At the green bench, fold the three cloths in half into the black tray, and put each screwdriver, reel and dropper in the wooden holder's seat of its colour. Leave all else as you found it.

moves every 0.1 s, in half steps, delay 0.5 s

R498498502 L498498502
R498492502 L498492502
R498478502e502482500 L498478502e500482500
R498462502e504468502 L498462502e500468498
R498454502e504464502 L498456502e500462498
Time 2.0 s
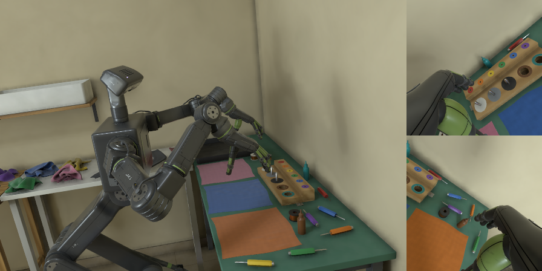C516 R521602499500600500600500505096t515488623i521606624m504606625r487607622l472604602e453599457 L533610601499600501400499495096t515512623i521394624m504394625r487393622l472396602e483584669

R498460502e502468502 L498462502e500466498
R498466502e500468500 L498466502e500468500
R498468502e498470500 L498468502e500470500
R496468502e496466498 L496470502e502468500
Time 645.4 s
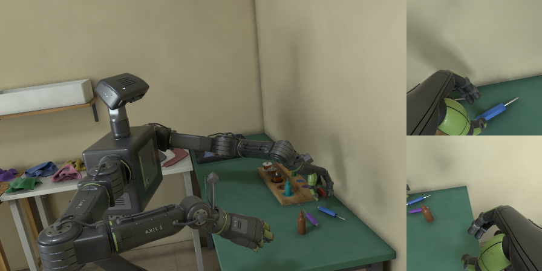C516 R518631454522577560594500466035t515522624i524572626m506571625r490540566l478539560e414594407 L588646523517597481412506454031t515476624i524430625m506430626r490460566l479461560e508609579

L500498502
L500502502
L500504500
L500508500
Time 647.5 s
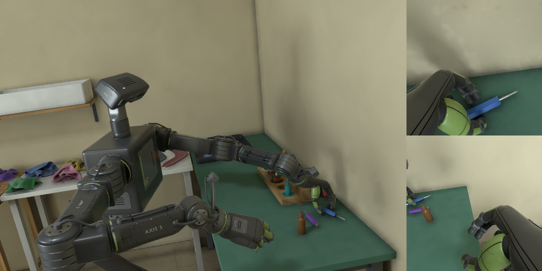C516 R518631454522577560594500466035t515522624i524572626m506571625r490540566l478539560e414594407 L590657523517597480414504449031t515477624i524430625m506430626r490460566l479461560e507610576

hold
hold
R498498502
Lt500495500i500505500m500505500
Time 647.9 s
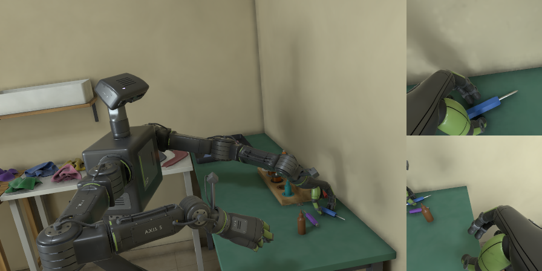C516 R518631454522577560594500466035t515522624i524572626m506571625r490540566l478539560e414594407 L590658523517596480414504449031t515476624i524430625m506430625r490460566l479461560e507610575

L498500502
Lt500495500i500505500m500506500
Lt500496500i500505500m500506500
L496502502500500500500t500496500i500505500
Lt500496500i500505500m500507499
Lt500496500i500506500m500507499
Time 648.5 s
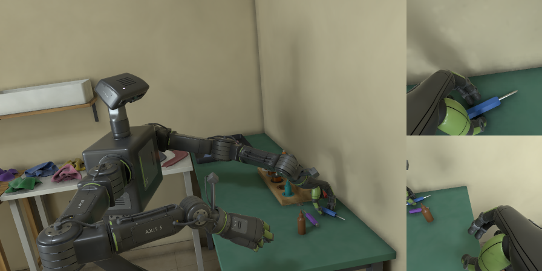C516 R518631454522577560594500466035t515522624i524572626m506571625r490540566l478539560e414594407 L590658523517597480414504449026t515474624i524433625m506432626r490460566l479461560e507610575

Lt500501500i500501500
Lt500495499i499503499m499502499
Lt501488497i499505498m499504498r500500498l500500498
Lt501483495i498507498m499506497r500500497l501500497
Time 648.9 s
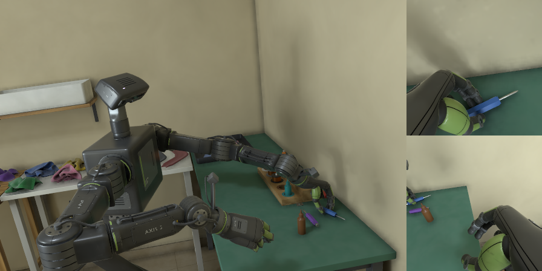C516 R518631454522577560594500466035t515522624i524572626m506571625r490540566l478539560e414594407 L590658523517596480414505449016t515469624i524439626m507437626r490460566l479461560e507610575

Li498507497r500500497
Li498509497m500508497r500500497l501499497
Lr500500497
Lr500500497l500500498
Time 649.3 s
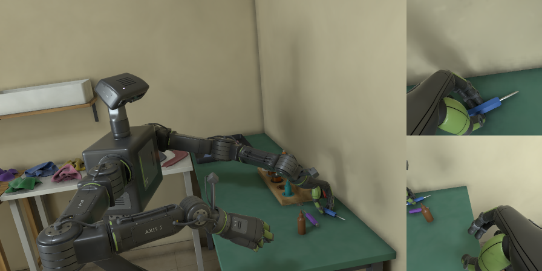C516 R518631454522577560594500466035t515522624i524572626m506571625r490540566l478539560e414594407 L590658523517596480414505449014t515468625i524440626m506439626r490460566l478461559e507610576

L498500502i499509497m499508497r500500497l500500498
R498498504 L496492502500502500500
R500498506 L494482502502502498500r500499497l500499498
R500496510 L492460504506504496500t501489497i499507498m499506498l500499498e506478514
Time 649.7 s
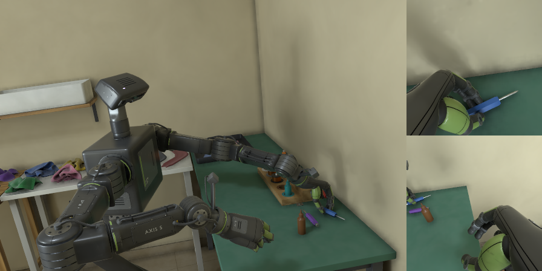C516 R518631454522577560594500466035t515522624i524572626m506571625r490540566l478539560e414594407 L590658523517596480414505449013t515467624i523440626m507439625r490460562l479460556e507610576

R500496512500498500500 L488442506510508496500
R500494516 L484428510514514494500r499499499l500499499
R500494518500498500500 L480426510518518490500
R502494522500496500500 L478426512520520488500
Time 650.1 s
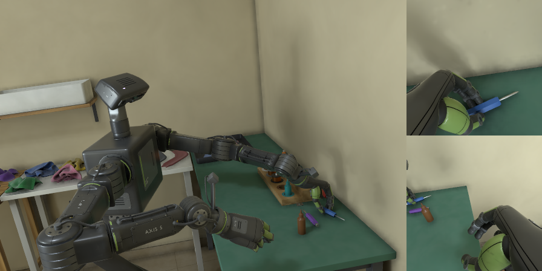C516 R518632454522577560594500466035t515522624i524572626m506571625r490540566l478539560e414594407 L590657523517597480414505450012t515467624i524440626m506440626r491460559l479460553e507610576

R504496524500496500500 L476428512522522488500r500499499
R504496526500496500500 L478436516524522488500e504464536
R504494528 L478442516524524488500
R504492532500496500500 L480454518524524488500
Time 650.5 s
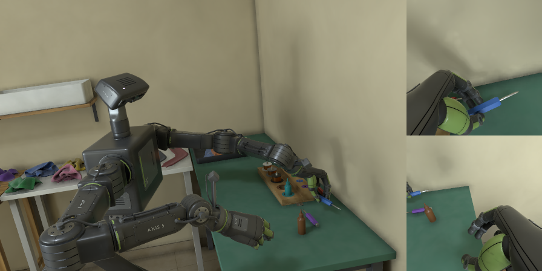C516 R519631457521577560594500467035t515522624i524572626m506571625r490540566l478539560e415594407 L587645524520597488410513458013t515468625i524441626m506440626r490458557l478458551e509605581

R504492532500494500500 L480464520524522488500
R506494534498494498500 L482472520524522488500
R506494536498496498500 L484474522524522488500
R504494538500496500500 L482478522524522488500
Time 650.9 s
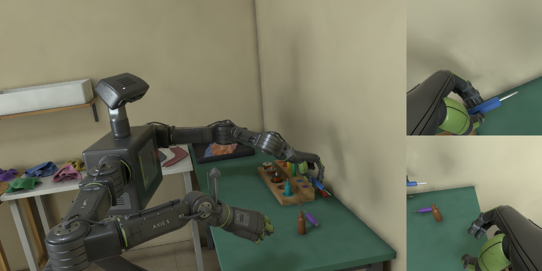C516 R520631462519577561595500470035t515522624i524572626m506571625r490540566l478539560e418594407 L583630528529596501407528477013t515468625i524441626m506440626r490457556l478458551e510598589

R504494538500494500500 L482478522524522488500
R506492540500494500500 L482476522524524488500
R506492540500494500500 L484478522522524488500e492478542
R506492540500494500500 L484478524522522488500
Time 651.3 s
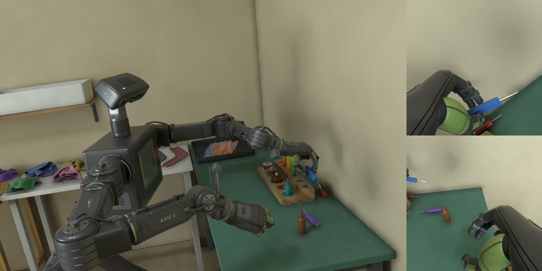C516 R521630469517577561596500473035t515522624i524572626m506571625r490540566l478539560e423594407 L579623532539591512408539500013t515468625i524441626m506440626r490457556l478458551e511593597

R506492540500494500500 L482478524524522488500
R506494540500494500500 L482478524524522488500
R506494540500494500500 L484478524524522488500
R506492540500494500500e534494510 L486482524524522488500
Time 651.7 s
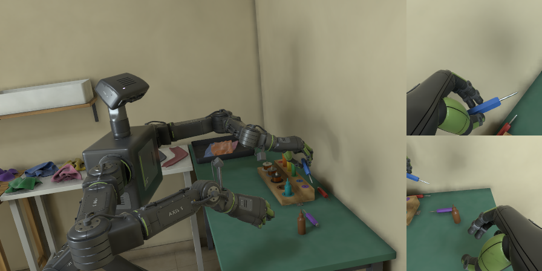C516 R522629477514577562597500477035t515522624i524572626m506571625r490540566l478539560e429595408 L576618537550584521414545523013t515468625i524441626m506440626r490457556l478458551e510590606

R506492540500494500500e536494512 L488486526524522488500
R506494540500494500500e532498514 L492492528524522488500
R506494540e532498512 L496498530524524488500
R506492538500496498500e530498512 L498504532522524488500
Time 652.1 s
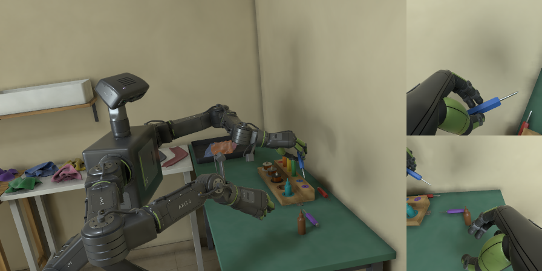C516 R524628486511577563598500482035t515522624i524572626m506571625r490540566l478539560e436595410 L573613542562574526424547546013t515468625i524441626m506440626r490457556l478458551e507585615

R504494536500494498500e528494514 L500508534522522488500
R504494534500494500500e528494514 L502508532524522488500
R504494532500496500500e528500514 L504508532524522488500
R504494530500496500500 L502508532524522488500
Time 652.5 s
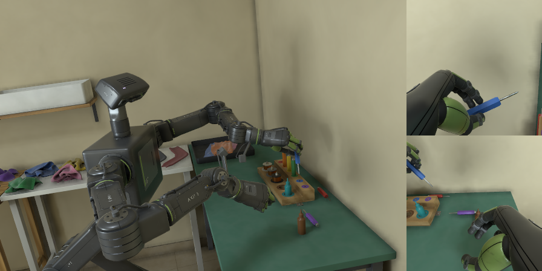C516 R526627494508577564599501487035t515522624i524572626m506571625r490540566l478539560e443594412 L571611548573563527439542567013t515468625i524441626m506440626r490457556l478458551e504583624

R504494528500496500500 L502510532524522488500
R504496526500496500500 L504510532524524488500
R504494524500496500500 L504508532524524486500
R502494520 L504516532524522488500
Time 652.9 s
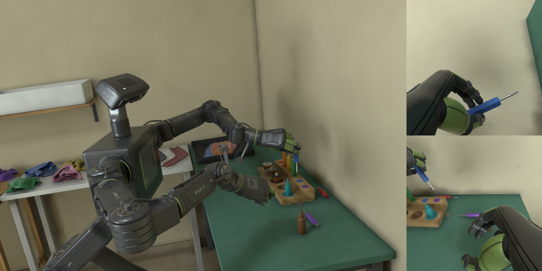C516 R527626503506577564600500491035t515522624i524572626m506571625r490540566l478539560e451593416 L573613555584550523458533585013t515468625i524441626m506440626r490457556l478458551e498583636

R502494518500498498500 L506526528522522488500
R502496514500496498500 L508536524520520488500
R500498512 L506546518518516492500
R500498508 L506538512512510494500
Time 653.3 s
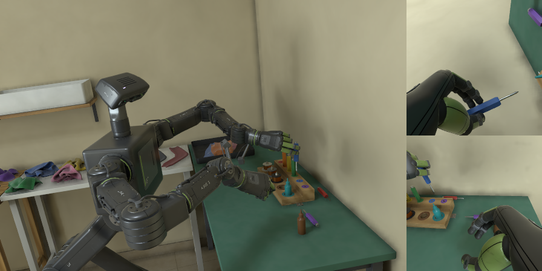C516 R528625508504577564600501494035t515522624i524572626m506571625r490540566l478539560e455593418 L574614561591539516474521594013t515468625i524441626m506440626r490457556l478458551e494584642

R498498504 L502526506508506496500
L500514502e502502498
hold
R498496500
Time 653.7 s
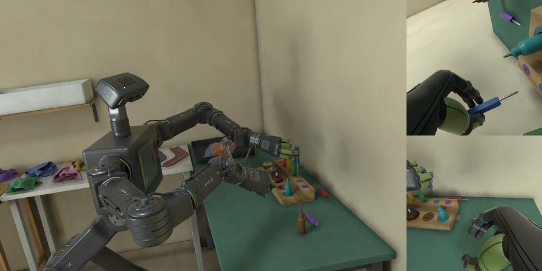C516 R529624511503577564600500496035t515522624i524572626m506571625r490540566l478539560e458593420 L576621566596529507491506599013t515468625i524441626m506440626r490457556l478458551e489587648

L498496500
hold
hold
L498496498
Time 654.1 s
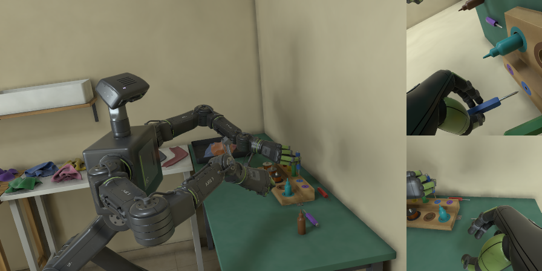C516 R529625512503577564600500496035t515522624i524572626m506571625r490540566l478539560e459593420 L577626568596526504495501600013t515468625i524441626m506440626r490457556l478458551e489590649

R498498498
L498496498
hold
hold
L498504500
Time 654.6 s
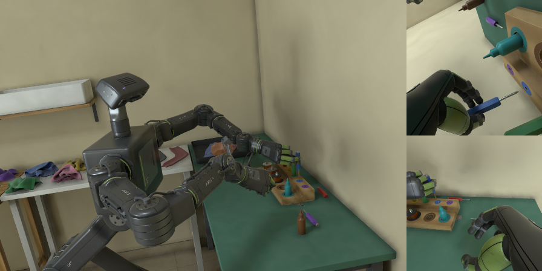C516 R529624512503577564600500496035t515522624i524572626m506571625r490540566l478539560e459593420 L577626568596526504495502600013t515468625i524441626m506440626r490457556l478458551e489590649

L500510500
L500512502
L498510502
L498504502
hold
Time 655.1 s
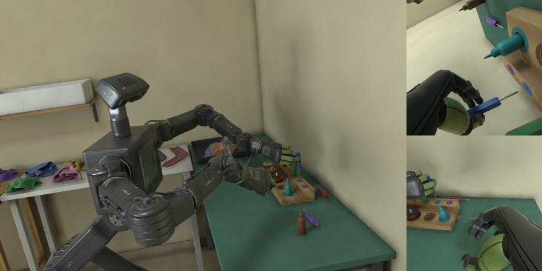C516 R529624512503576564600500496035t515522624i524572626m506571625r490540566l478539560e459593420 L577626567596526504495502600013t515468625i524441626m506440626r490457556l478458551e489590649

hold
L500498500
hold
hold
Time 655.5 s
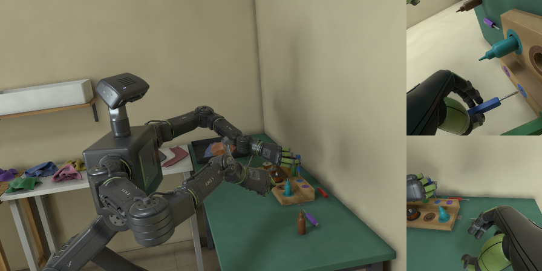C516 R529624512503577564600500496035t515522624i524572626m506571625r490540566l478539560e459593420 L577629568596526504495502600013t515468625i524441626m506440626r490457556l478458551e489592649

L498500500
L498502500
L498506500
L498508500
L498508500
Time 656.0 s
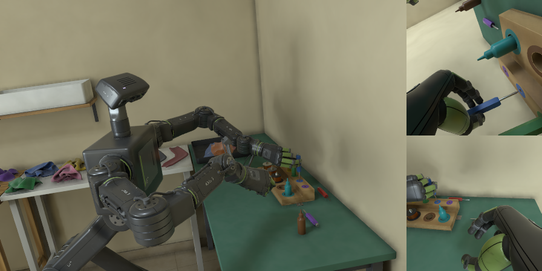C516 R529624512503577564600500496035t515522624i524572626m506571625r490540566l478539560e459593420 L577629568596526504495502600013t515468625i524441626m506440626r490457556l478458551e489592649

L498508500
L498508500
L498508500
L498510498
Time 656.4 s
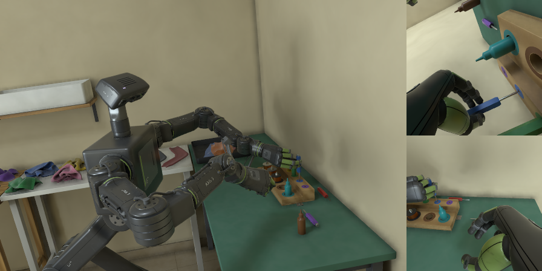C516 R529624512503577564600500496035t515522624i524572626m506571625r490540566l478539560e459593420 L577630568596526504495501600013t515468625i524441626m506440626r490457556l478458551e489593649

L498510498
L498508500
L498508500
L498508500
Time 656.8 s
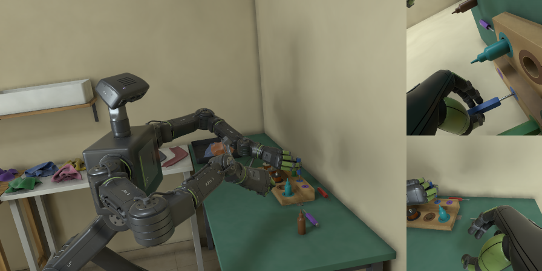C516 R529624512503577564600500496035t515522624i524572626m506571625r490540566l478539560e459593420 L577633568596526504495501600013t515468625i524441626m506440626r490457556l478458551e489595649

L498508500
L498510500
L498508500
L498508500
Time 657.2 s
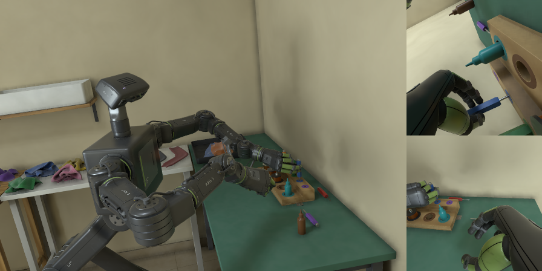C516 R529624512503577564600500496035t515522624i524572626m506571625r490540566l478539560e459593420 L577635568596526504495501600013t515468625i524441626m506440626r490457556l478458551e489597648

L498508500
L498504500
hold
hold
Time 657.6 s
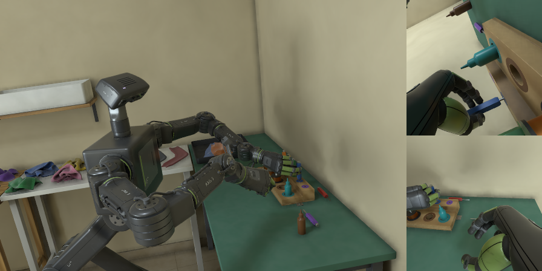C516 R529624512503577564600500496035t515522624i524572626m506571625r490540566l478539560e459593420 L577638568596526504495501600013t515468625i524441626m506440626r490457556l478458551e489599648

hold
hold
L498500500
hold
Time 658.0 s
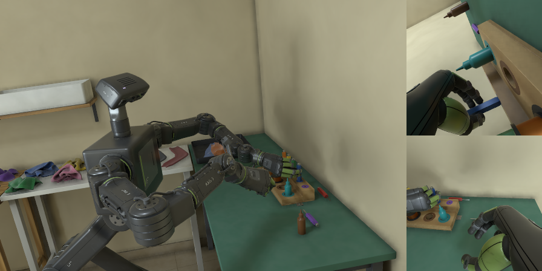C516 R529624512503577564600500496035t515522624i524572626m506571625r490540566l478539560e459593420 L577640568596526504495501600013t515468625i524441626m506440626r490457556l478458551e489601648

hold
Lt500494499i499504499m500503499
Lt501500500i500501500m500501500
Lt500502500i500498500m500498500
Lt500504500i500495500m500496500
Lt501506499i500491499m500492499r500501502l500501501
Lt501504499i500493499m500494499r500503503l500500503
Lt500501500i500497500m500497500r500502506l500501503
Lr500501504l501502506
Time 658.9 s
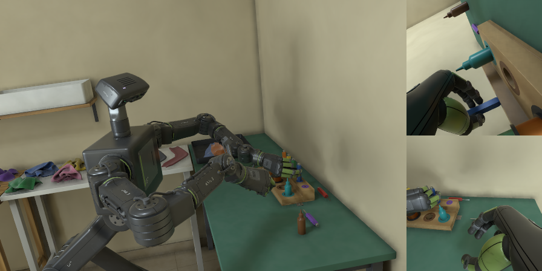C516 R529624512503577564600500496035t515522624i524572626m506571625r490540566l478539560e459593420 L577640568596526504495501600014t514469625i524441626m506439626r490457556l478458551e489601648

Lt500499500m500501500r500500503
Lr500500502
Lr500500502l500500502
Lr500500502
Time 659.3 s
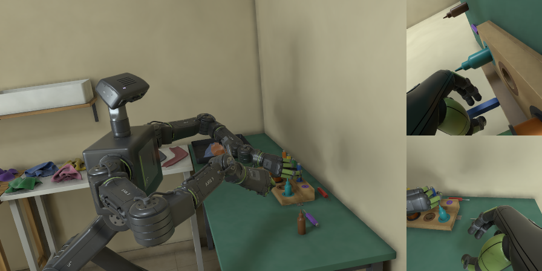C516 R529624512503577564600500496035t515522624i524572626m506571625r490540566l478539560e459593420 L577640568596526504495501600027t515474624i524433625m506432625r490459558l478459552e489601648

Lr500500502
L496494500r500500502
L490486500
L484470498498500500500
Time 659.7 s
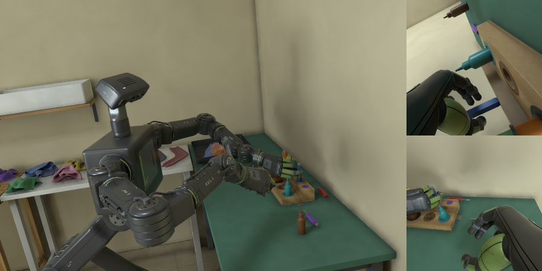C516 R529624512503577564600500496035t515522624i524572626m506571625r490540566l478539560e459593420 L577640568596526504495501600026t515474624i524432626m506433625r490460563l479461558e489601648

L478454498498498500500
L474444494494494504500
L476440490490490506500
L482440486486486508500e506458492
L488446484482482510500e510462488
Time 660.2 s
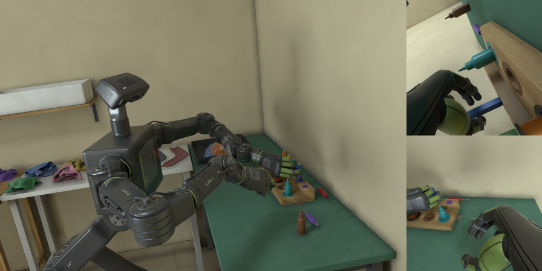C516 R529624512503577564600500496035t515522624i524572626m506571625r490540566l478539560e459593420 L576638568596526504495502600026t515473624i524432626m506433625r490460566l478461559e489600649

L492450480478480512500
L494454478476480514500
L498458478476478514500
L502466478478478514500
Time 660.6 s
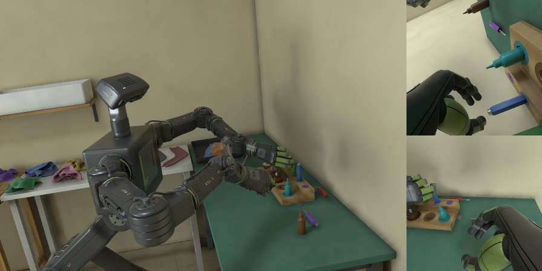C516 R529624512503577564600500496035t515522624i524572626m506571625r490540566l478539560e459593420 L570625566595531509488509599026t515473624i524432626m506433625r490460566l478461559e488591650

L506476478476478512500
L510486476476478512500
L512494476476478514500
L514498476476478514500e526496460
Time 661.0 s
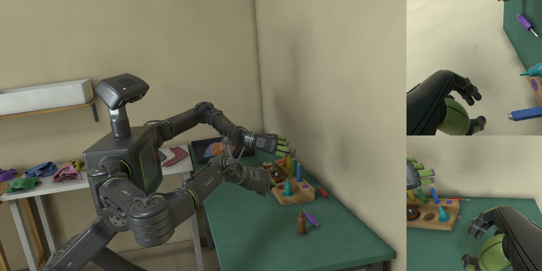C516 R529624512503577564600500496035t515522624i524572626m506571625r490540566l478539560e459593420 L569616562590541516473522594026t515473624i524432626m506433625r490460566l478461559e491586646

L516500476476478514500
L518500476478478512500
L518500476478476512500
L518500476476476514500
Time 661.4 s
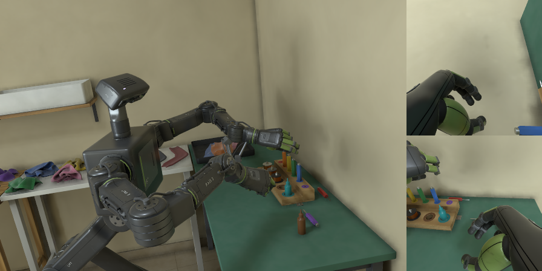C516 R529624512503577564600500496035t515522624i524572626m506571625r490540566l478539560e459593420 L571613557581554522455534583026t515473624i524432626m506433625r490460566l478461559e496585639

L516500476476478514500
L516500478478480512500
L518504478478478512500
L520508480476478512500
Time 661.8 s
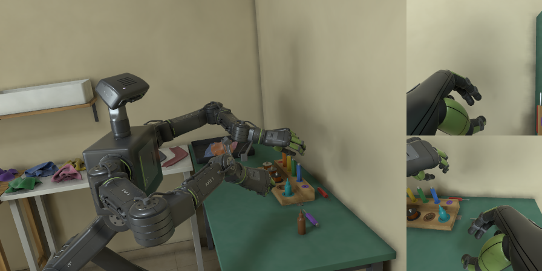C516 R529624512503577564600500496035t515522624i524572626m506571625r490540566l478539560e459593420 L575614552571566525438541566026t515473624i524432626m506433625r490460566l478461559e501585630

L520516482476478514500e512508460
L522526488476478514500
L524532490476478512500
L526542492476478512500
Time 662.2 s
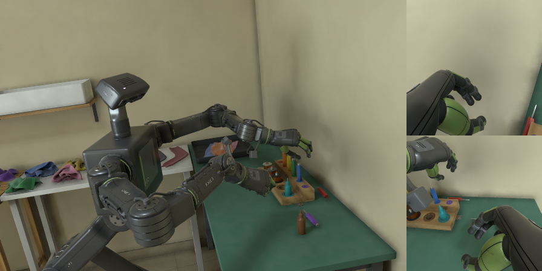C516 R529624512503577564600500496035t515522624i524572626m506571625r490540566l478539560e459593420 L579615547559577523423544547026t515473624i524432626m506433625r490460566l478461559e506586621

L526546492478478512500
L526548494478478512500
L524550496480482512500
L524554498482484510500
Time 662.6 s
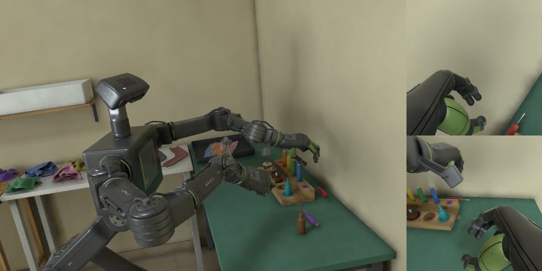C516 R529624512503576564600500496035t515522624i524572626m506571625r490540566l478539560e459593420 L583620543546587517412542524026t515473624i524432626m506433625r490460566l478461559e508589612

L524556502486488506500e500528476
L520558506492492504500e500522480
L514548508496496502500
L508532508498498500500
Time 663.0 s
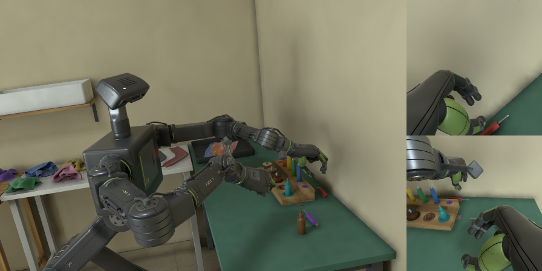C516 R529624512503576564600500496035t515522624i524572626m506571625r490540566l478539560e459593420 L590633540533594508406533500026t515473624i524432626m506433625r490460566l478461559e510597602

L504514506
hold
hold
hold
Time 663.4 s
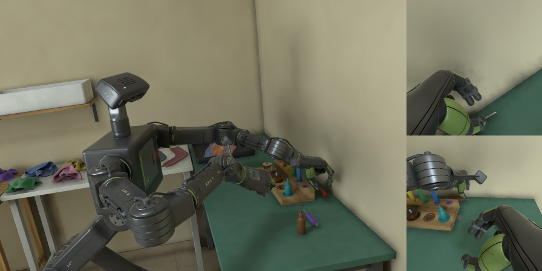C516 R529624512503576564600500496035t515522624i524572626m506571625r490540566l478539560e459593420 L594644540529596503405529491026t515473624i524432626m506433625r490460566l478461559e510601599

hold
hold
L500496502
hold
L498496502
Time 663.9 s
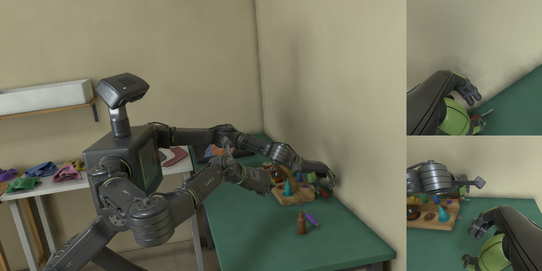C516 R529624512503576564600500496035t515522624i524572626m506571625r490540566l478539560e459593420 L595648541529596503405529491026t515473624i524432626m506433625r490460566l478461559e510604598

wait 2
Lt500495500i500506500m500505500
L500500502
hold
L502504502t501492498i499505498m500504498r500500499
L504506504500500502500t500501500i500501500m501500500r500499500
L504508504t500501500i500499500m501500500
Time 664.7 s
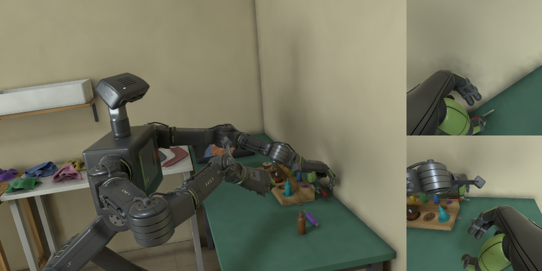C516 R529624512503576564600500496035t515522624i524572626m506571625r490540566l478539560e459593420 L595647541529596503405529491026t515473624i524432626m506433625r490460566l478461559e510604598

L504506502m500499501r500500501
L504506502
L504508504
L504508504500502502500
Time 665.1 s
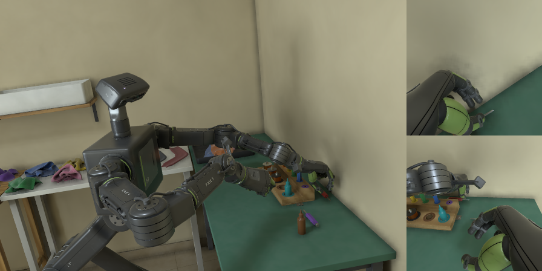C516 R529624512503576564600500496035t515522624i524572626m506571625r490540566l478539560e459593420 L596648541529596503405529491013t515467624i524439625m506438625r490460566l478461559e510604598

L504508504
L502508502498500500500
L500508500
L502508502
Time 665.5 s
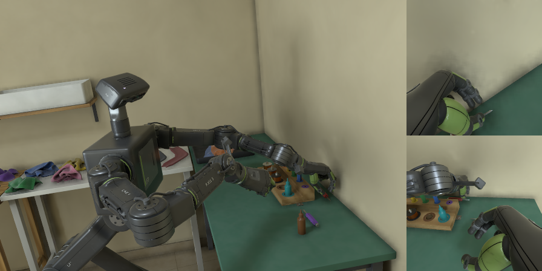C516 R529624512503576564600500496035t515522624i524572626m506571625r490540566l478539560e459593420 L597650542528596503405529491015t515468624i524438625m506438625r490460566l478461559e510605597

L502508502
L500508502
L498508502
L498508502
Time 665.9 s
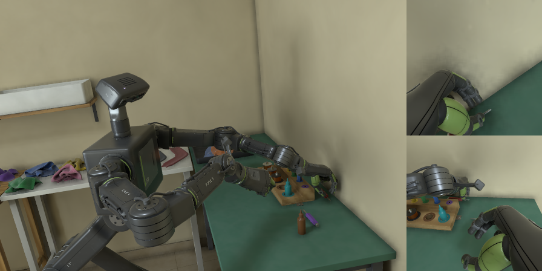C516 R529624512503576564600500496035t515522624i524572626m506571625r490540566l478539560e459593420 L598652542528596502404528491015t515468624i524438625m506438625r490460566l478461559e510606596

L498508502
L498510500
L498510502
L498508502
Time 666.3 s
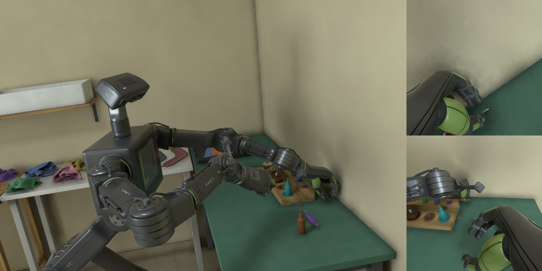C516 R529624512503576564600500496035t515522624i524572626m506571625r490540566l478539560e459593420 L599655542528596502404528491015t515468624i524438625m506438625r490460566l478461559e509607595

L498498502t500500501
Lt500501501
hold
hold
